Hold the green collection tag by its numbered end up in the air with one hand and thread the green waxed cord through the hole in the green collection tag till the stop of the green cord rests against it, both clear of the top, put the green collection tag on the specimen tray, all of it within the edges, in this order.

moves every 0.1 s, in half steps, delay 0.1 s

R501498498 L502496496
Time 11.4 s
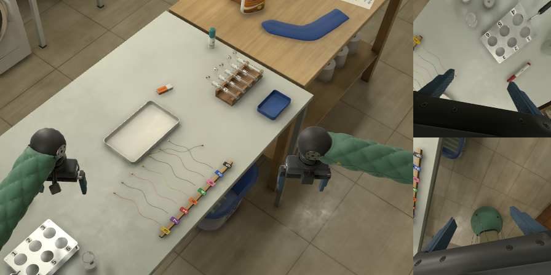C553 R582839454500600500600500496110e702799416 L412837450500600500400500504110e365812336

R490498511500506500500
R473498529500516500460
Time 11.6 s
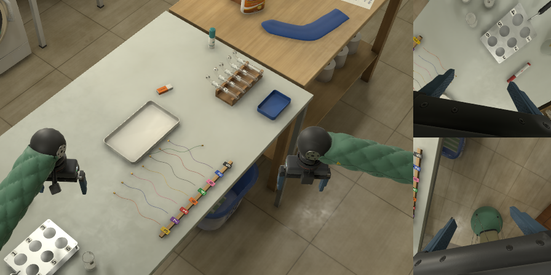C553 R582839455500600500600500496110e702799417 L412837449500600500400500504110e365812336

R452498552500526500460
R433498571502532501460
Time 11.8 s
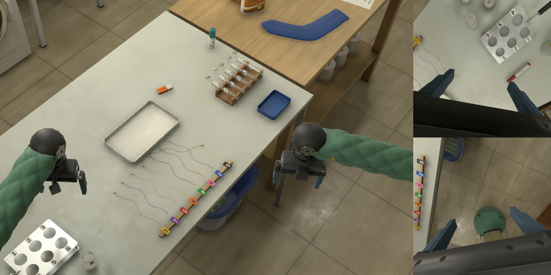C553 R578839459500600499599500488110e698799419 L412837449500600500400500504110e365812336

R423500581502536501460
R422502583502538501460e403492551
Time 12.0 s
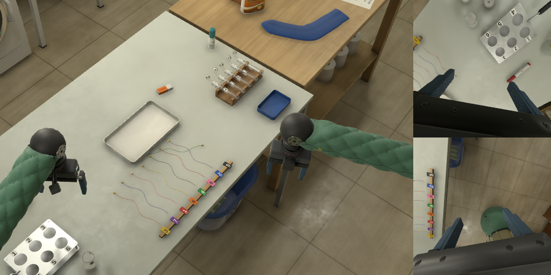C553 R570839468500600500597500476071e690798424 L412838450500600500400500504110e365812336

R422506583502540501460
R424508584502540501479
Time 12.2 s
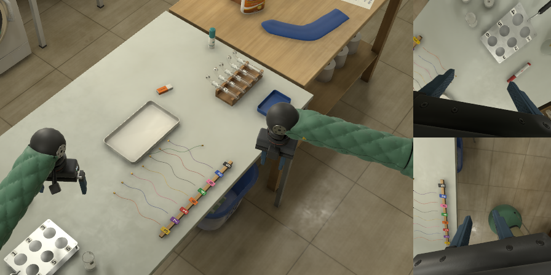C553 R561840477500600499592500461032e681797429 L412838450500600500400500504110e365812336

R425512582502538501500
R424514584502538501500
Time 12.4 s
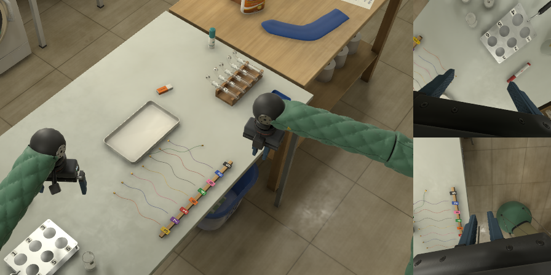C553 R553841487500600499586500448022e671796434 L412837449500600500400500504110e365812336

R423520581502538501500 L503496499
R423524581502540501500
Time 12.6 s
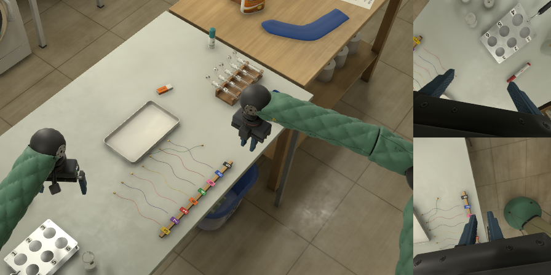C553 R545843496500600499578499437022e660797438 L412837450500600500400500504110e365812336

R426532581503540499500
R428538580503540499500
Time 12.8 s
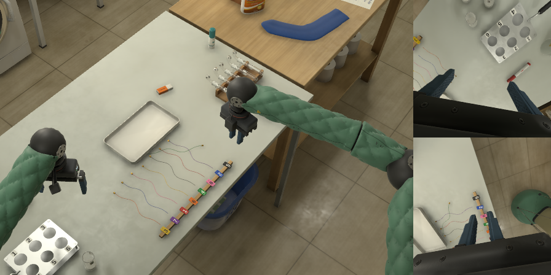C553 R536846505500600499567499426022e649798441 L412838450500600500400500504110e365812336

R430548576504540502500
R433558571504540502500
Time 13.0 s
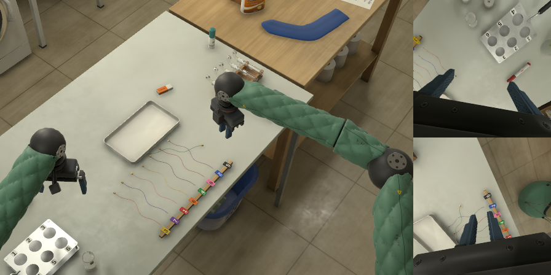C553 R528851514501600499555499417022e637800443 L412837450500600500400500504110e365812336

R442570562502538501500
R451582553503536499500
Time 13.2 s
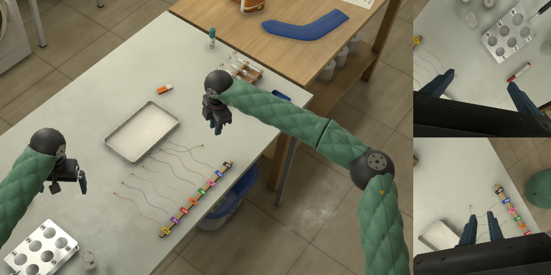C553 R521858521500600499543499410022e626804445 L412837450500600500400500504110e365812336

R466588539503528499500
R479580523504516502500
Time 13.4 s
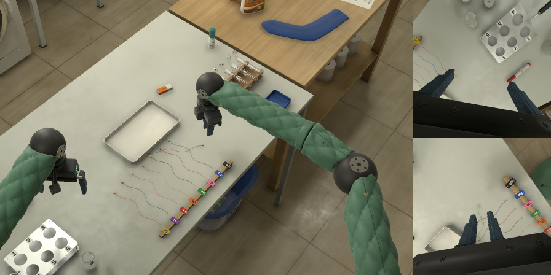C553 R516868527501600499531499405022e616809446 L412838450500600500400500504110e365812336

R493562510504508502500
R498544504
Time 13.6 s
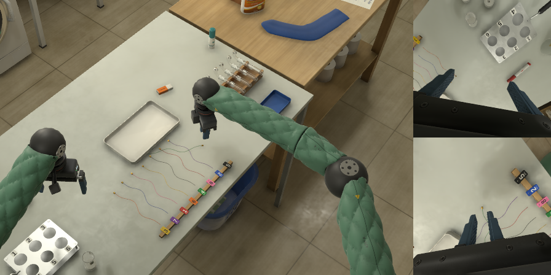C553 R514876530500600500526500403022e611814446 L412838450500600500400500504110e365812336

R500524500
hold
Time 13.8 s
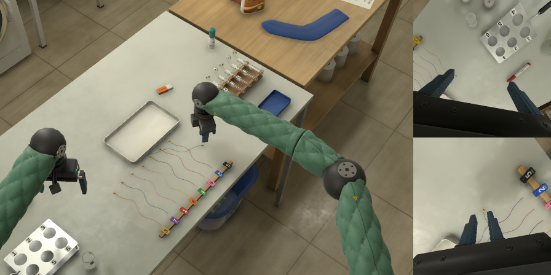C553 R514880530500600500525500403022e610817446 L412837450500600500400500504110e365812336

hold
hold
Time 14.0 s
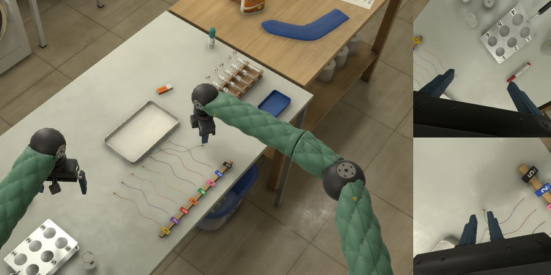C553 R513881530500600500526500403022e610818446 L412837450500600500400500504110e365812336

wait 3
R506494497
R507494495
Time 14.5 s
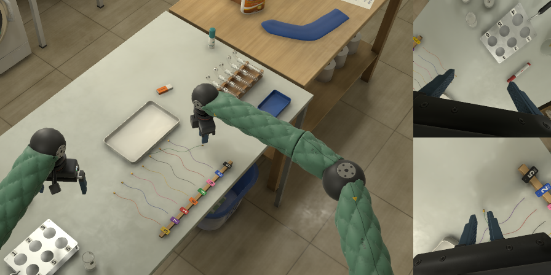C553 R513881530500600500526500403022e610818446 L412837450500600500400500504110e365812336

hold
L502496496
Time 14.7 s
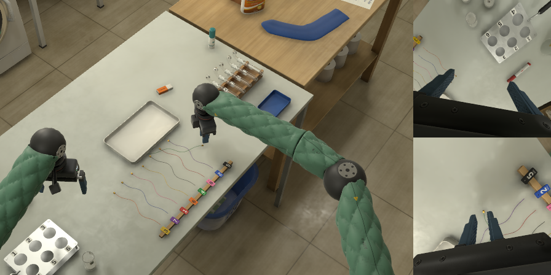C553 R514881530500600500525500403022e611818446 L412837450500600500400500504110e365812336

hold
hold
R498508495500502500500
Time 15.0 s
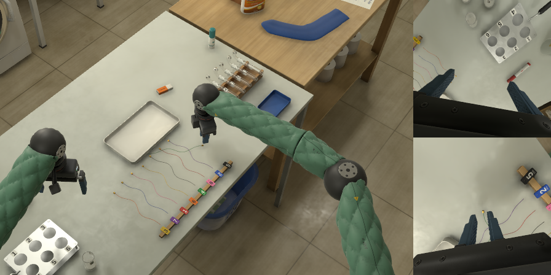C553 R514881530500600500525500403022e611818446 L412837450500600500400500504110e365812336

R495528493498508499500
R495540493498510499500
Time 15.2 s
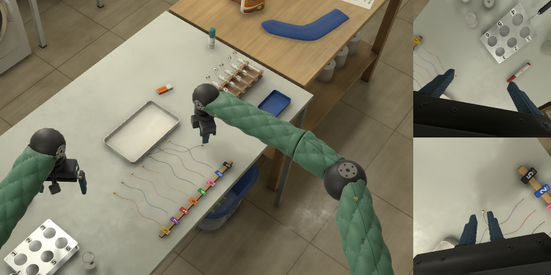C553 R514882529500600500525500403022e611818446 L412837450500600500400500504110e365812336

R498536495
R504524497
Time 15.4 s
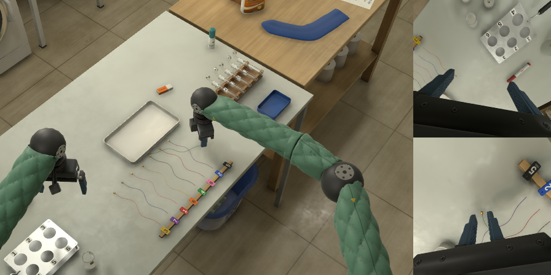C553 R513887529500600499521499402022e609821446 L412837450500600500400500504110e365812336

R504514497
R504508497
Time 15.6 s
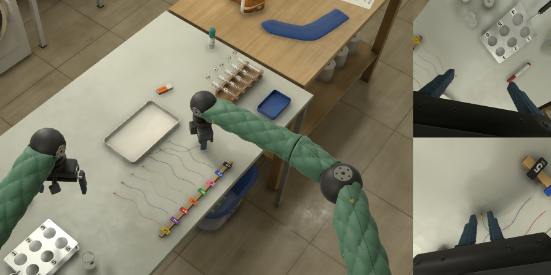C553 R513890529501600499521499402022e609822446 L412838450500600500400500504110e365812336

hold
hold
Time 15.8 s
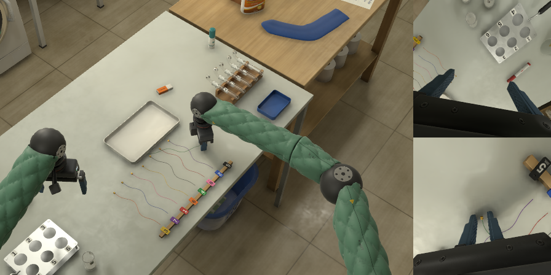C553 R513891529500600500521500402022e610823446 L412837450500600500400500504110e365812336

R501500498500500500478
hold
hold
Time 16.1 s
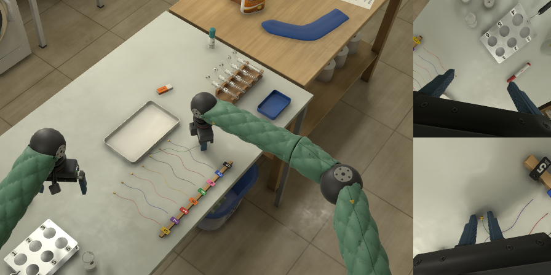C553 R513891529500600500521500402021e609823446 L412837450500600500400500504110e365812336

hold
hold
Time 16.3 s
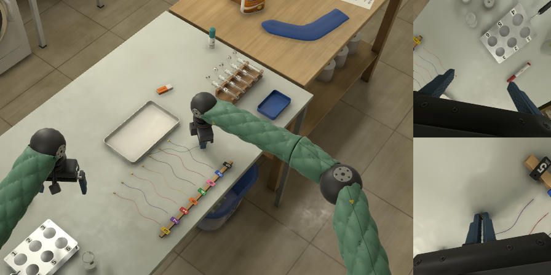C553 R513891529500600500521500402004e609823446 L412837450500600500400500504110e365812336

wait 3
R518496500500498500500
R538494504499496502500 L507496499500502500500
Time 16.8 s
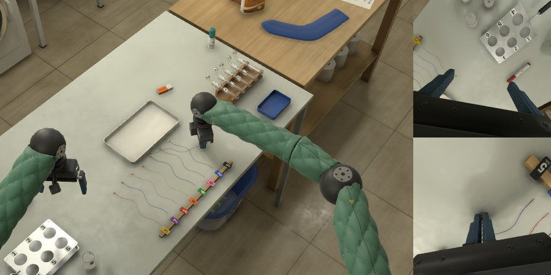C553 R513891529500600500521500402004e609823446 L412837450500600500400500504110e365812336

R569490516499496502500e531500501 L529496504498516499500
R586488521500496500500 L556494509497532501460
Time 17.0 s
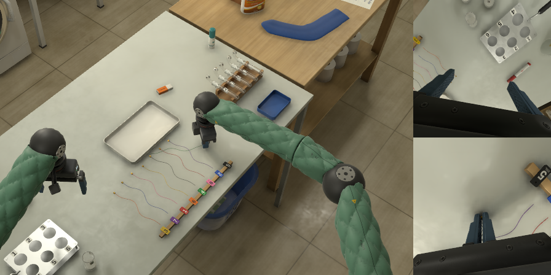C553 R517891530500600500522500402004e613823446 L412838450500600500400500504110e366812336

R600488525500496500500 L585496515496546500460
R602492525500496500500 L604498521494556499460e524434574
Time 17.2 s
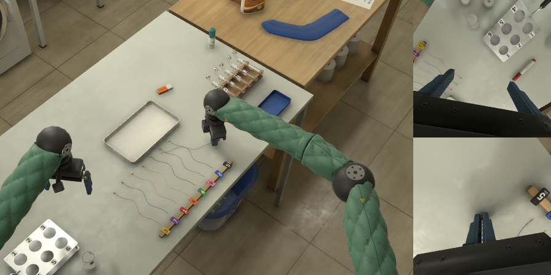C553 R526890532500600500523500403004e620821446 L418837451500600499401500516110e366809339

R600496525500496500500 L610500524491560500460e529428581
R600496525 L610500522493562501460e537430588
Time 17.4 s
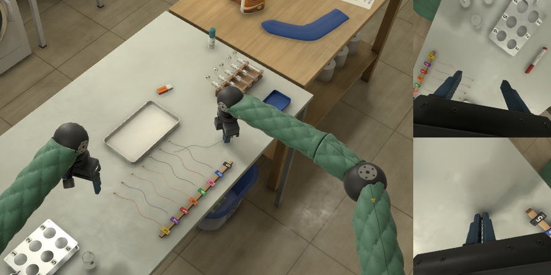C553 R537889535500600500525500403004e628821446 L429838453500600496407501536070e369802346

R598498525 L609504521493562501460e543438590
R596498524 L609504521493562501460e549442596
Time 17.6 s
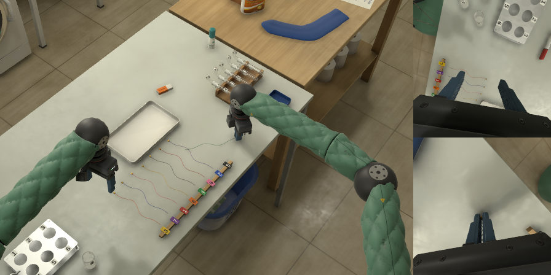C553 R547889538500600500526500403004e635821446 L441838456498600493417502556070e372795354

R580502520 L608506523494560503477e554446599
R561504514 L608510523495560504500e559452599
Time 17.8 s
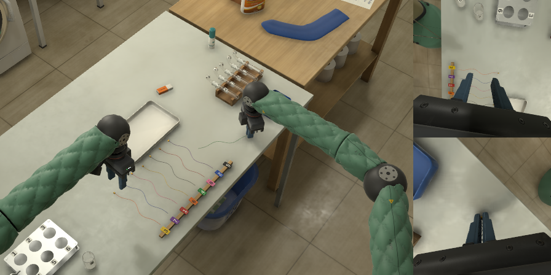C553 R558890541500600500526500403004e641821445 L452839458495599491433504574030e377788364

R537504508 L608514523494560503500e565458600
R517502502500498500513 L604516526495560504500e570462598
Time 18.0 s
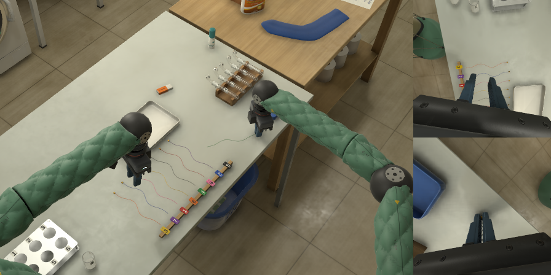C553 R564891543500600500526500403004e645821444 L464840461491599490452504587026e383783373

L604522526495562504500e574472600
R504498497 L602526525497562505500e576480597
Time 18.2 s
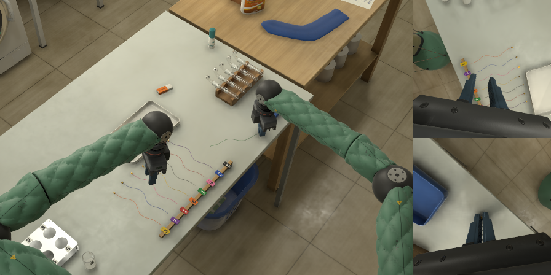C553 R566891543500600500527500404004e646822444 L476843464487599491473506596026e390778383

R491480495 L603534527499564506500e580486597
R478462491 L600538525498564508500e580494592
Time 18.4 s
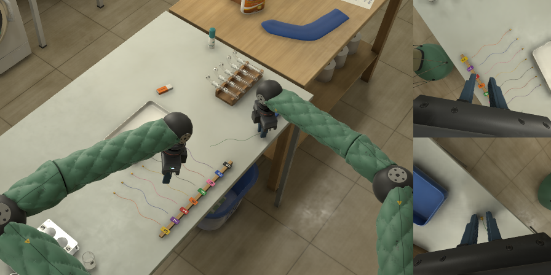C553 R566891543500600500527500404017e646821444 L487846467483598492496507600026e398775393

R447450481 L593548524498564508500e579506587
R421452474 L589558524501566507500e579512582
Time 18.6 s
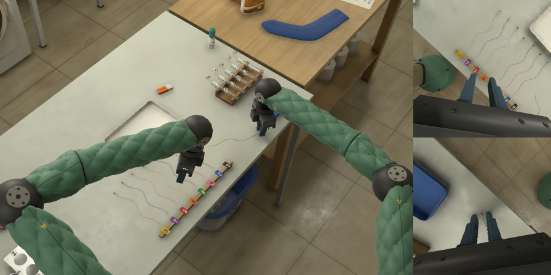C553 R564887543500600499527500404017e645819444 L498850470479598496520508598026e406774401

R407464471 L574570523502564505500
R403472469 L562582519502558505500
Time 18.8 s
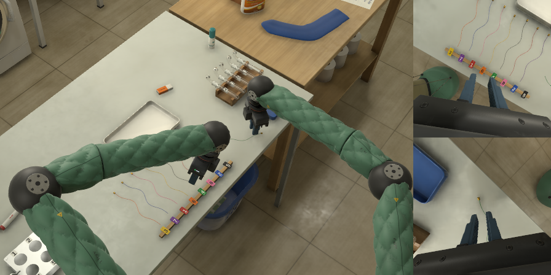C553 R556883541500600499527499404017e640817445 L507857473475597501543510590026e414774409

R417486472 L542582515503538504500e543540552
R436494480 L524570510504520502500e530536538
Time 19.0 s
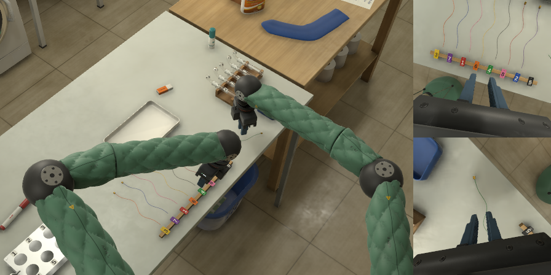C553 R545880537500600500527499404017e633816446 L514866475474596507562511578026e420777416

R457500484 L510550503e516532525
R469504486502500501500 L503534499e507530517
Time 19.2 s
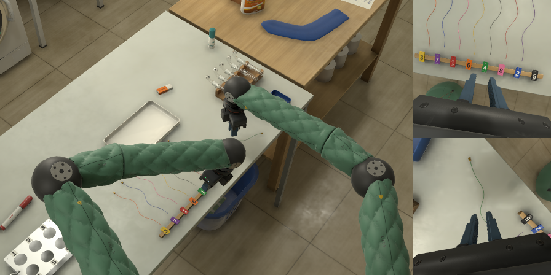C553 R538880536500600499527499404017e628815446 L517874477474596510568511572026e423780419

R486502493 L501514498e505520512
L501502498
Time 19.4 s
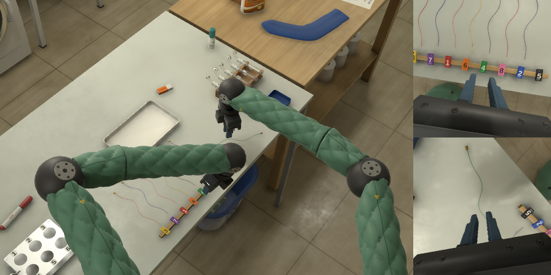C553 R534881534500600500527500404017e626816446 L517879477474596511569511572026e424782421

hold
hold
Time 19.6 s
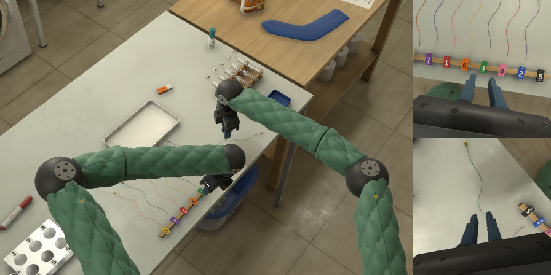C553 R533881534500600500527500404017e626816446 L517879477474596511568510572026e424782421

hold
hold
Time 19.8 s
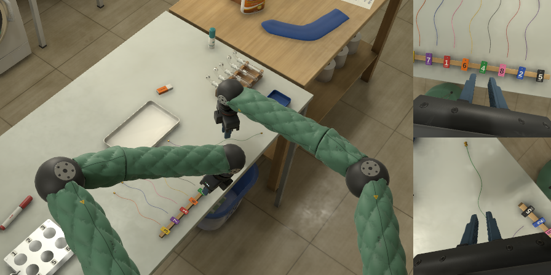C553 R533881534500600500527500404017e626816446 L517879477474596511568510572026e424782421

R500496496 L502494496
hold
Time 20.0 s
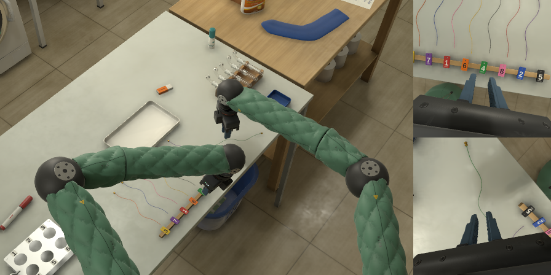C553 R533881534500600500527500404017e625816446 L517879477474596511568510572026e424782421

hold
hold
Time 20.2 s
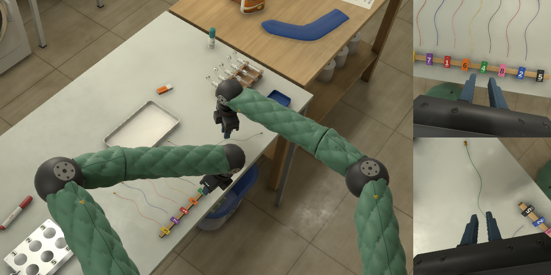C553 R533881534500600500527500404017e625816446 L517879477474596511568510572026e424782421

R496504495500488500500 L499516497
R490512493500474500500 L496534498
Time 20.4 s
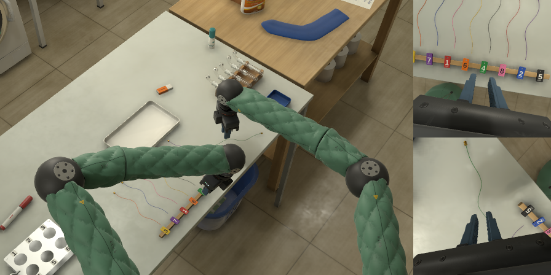C553 R533880534500600500527500404017e625816446 L517879477474596511568510572026e424782421

R488516493500468500500 L496538500498500499500
R489514494500468500500 L496530500
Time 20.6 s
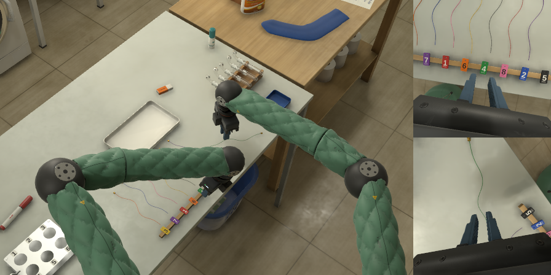C553 R532882534500600500536500407017e625817446 L517883477474596511568510572026e424785421

R489514492500468500500 L498522499e508516511
R491514491500470500500 L501512498
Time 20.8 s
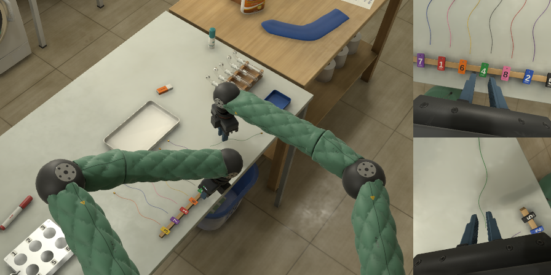C553 R530884533500600500547500412017e623818446 L516887477475596510568511572026e423787422

R495520493500482500500 L502502496
R499524497
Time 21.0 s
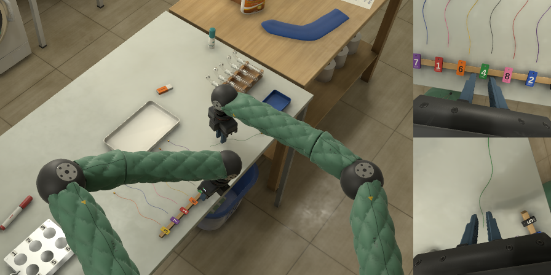C553 R529886533500600500557500418017e623819446 L516889477475596510568511572026e424787422

R501522498
R503512499
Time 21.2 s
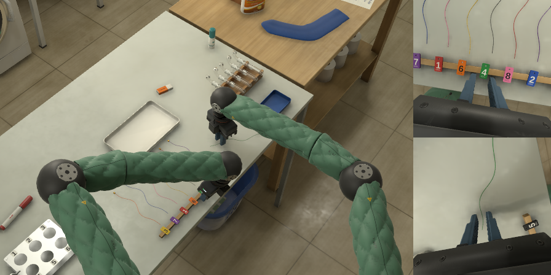C553 R529889532500600500559499419017e622821446 L516889477474596510568511572026e424787422

R504504497 L503496499
R504500497502500501483 L503496499502500501474
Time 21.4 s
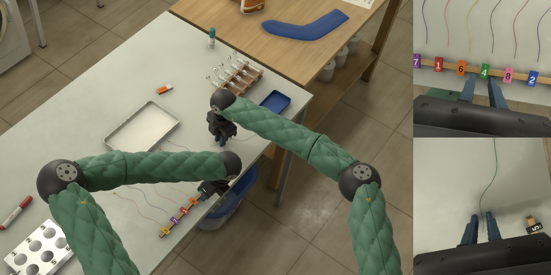C553 R529891533500600500559500419017e622822446 L516889477475596510568511572026e424787422

hold
hold
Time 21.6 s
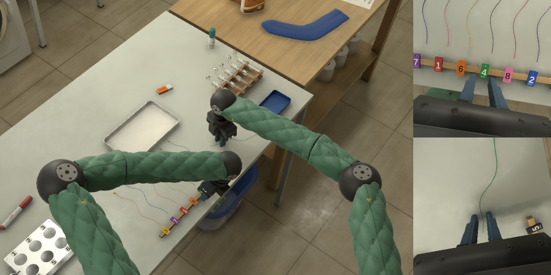C553 R529891533500600500559500419017e622822446 L516889477474596510568510572026e424787422

hold
hold
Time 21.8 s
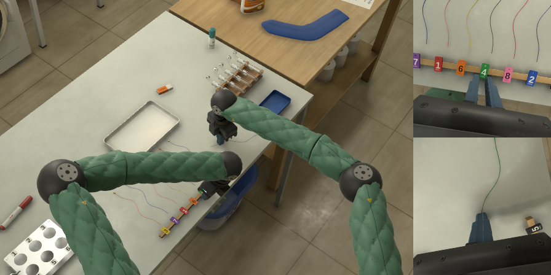C553 R529891533500600500559500419000e622822446 L516889477474596511568510572013e424787422

R501500498500500500500
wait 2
R504486500 L502486496
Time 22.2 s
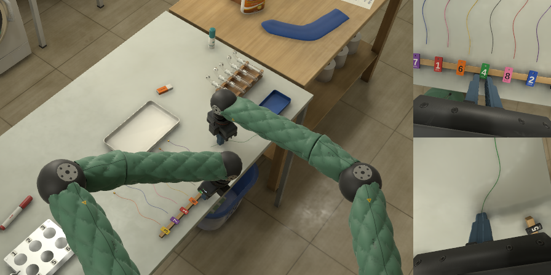C553 R529891533500600500559500419000e622822446 L516889477474596511568510572013e424787422

R509468500 L502474496
R517442502 L502454496
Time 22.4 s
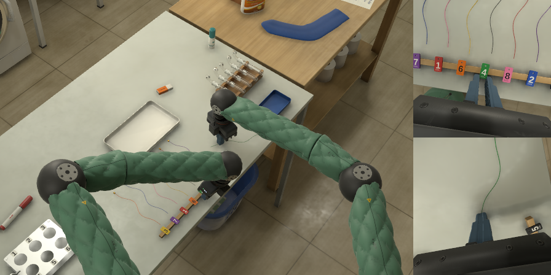C553 R529890533500600500559500419000e622822446 L516888477474596511568510572013e424787422

R524422501501498498500 L500436496500502500500
R535406503505482496500 L497416496506512494500e477478474
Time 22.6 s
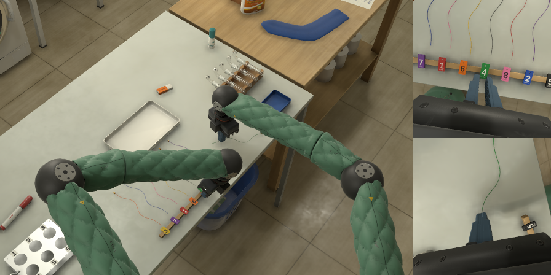C553 R530885533500600500559500419000e624819446 L516884477474596511568510572013e423785421

R541396504507466490500 L494404499511524488500e455478456
R543392505512454486500 L488398501515534481500e436490441
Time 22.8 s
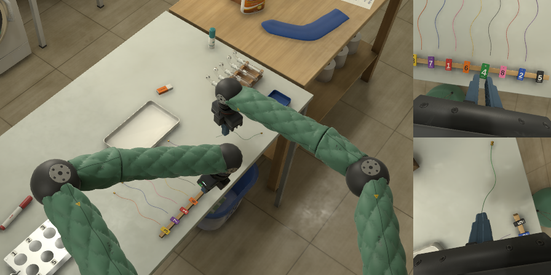C553 R534876534502600501563500422000e626813446 L515876477476596513571508570013e420782418

R537396499515446485500 L484398501517538477500e427502432
R531408496518446487500 L484404501516540474500e425514431
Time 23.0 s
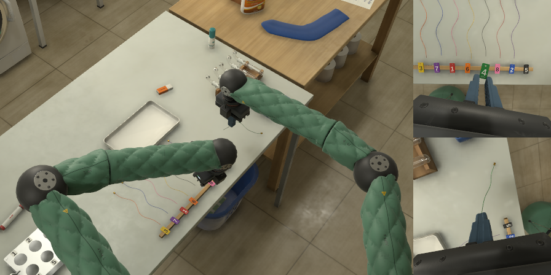C553 R538864534506600507575500434000e630806445 L514865477485597521580499560013e413779410

R528412494519444490500 L484408501514540473500e427526432
R518418487518444491500 L485412499512540473500e433534435
